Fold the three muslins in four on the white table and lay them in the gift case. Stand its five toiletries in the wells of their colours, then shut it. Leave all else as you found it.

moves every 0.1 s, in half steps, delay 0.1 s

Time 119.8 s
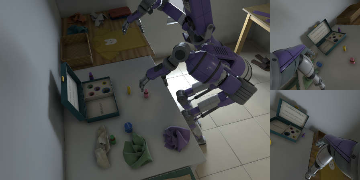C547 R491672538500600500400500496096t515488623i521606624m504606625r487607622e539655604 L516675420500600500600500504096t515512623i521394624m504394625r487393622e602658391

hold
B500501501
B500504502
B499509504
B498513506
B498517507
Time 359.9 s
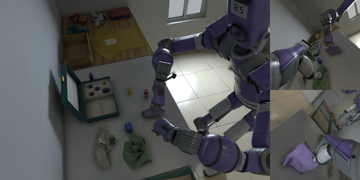C547 R517717421465593509509513401000t516539623i517554624m507545564r490543556e541684511 L520694365485596521555526421029t515484625i515423625m506456575r490460566e606681326

R483440520500496500500
R480436520
R481438519501498498500
R488460511
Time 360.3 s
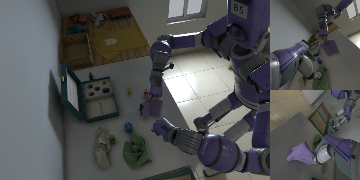C547 R513704425464593508511513402000t516539623i517554624m507545564r490543556e539678513 L520694365485597521555526421029t515484625i515423625m506456575r490460566e606681326

R495488504
hold
hold
hold
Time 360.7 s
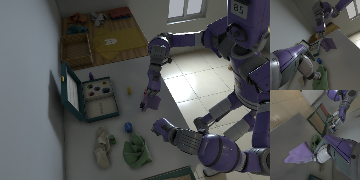C547 R511698427465593509512514402000t516539623i517554624m507545564r490543556e539675513 L520694364485597521555526421029t515484625i515423625m506456575r490460566e606681326

hold
hold
hold
hold
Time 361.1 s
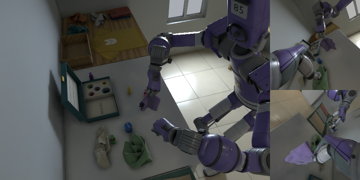C547 R511698427465593509512514402000t516539623i517554624m507545564r490543556e538675513 L520694364485597521555526421029t515484625i515423625m506456575r490460566e606681326

hold
hold
hold
hold
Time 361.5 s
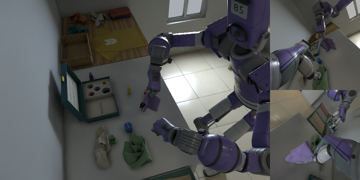C547 R511698427465593509512514402000t516539623i517554624m507545564r490543556e538675513 L520694364485597521555526421029t515484625i515423625m506456575r490460566e606681326

hold
hold
hold
hold
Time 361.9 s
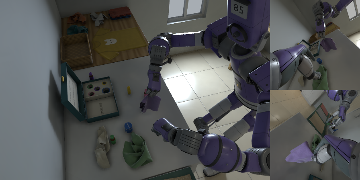C547 R511698427465593509512514402000t516539623i517554624m507545564r490543556e538675513 L520694364485597521555526421029t515484625i515423625m506456575r490460566e606681326

hold
R487486506496512502500
R474470511492526502500
R469466515490530501500
